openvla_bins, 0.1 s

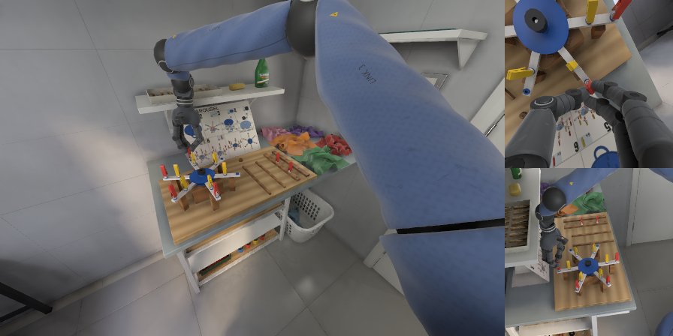R -278 -92 747, -9 85 52, -99 -14 6, 0, tips 0 -10 175, 15 12 179, -15 1 175. Base. Head -10 35. Camera 517, 0 -82 -58

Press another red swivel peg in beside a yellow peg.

128 129 129 128 128 128 0 128 128 128 128 128 128 128 128 128 128 128 128 128 128
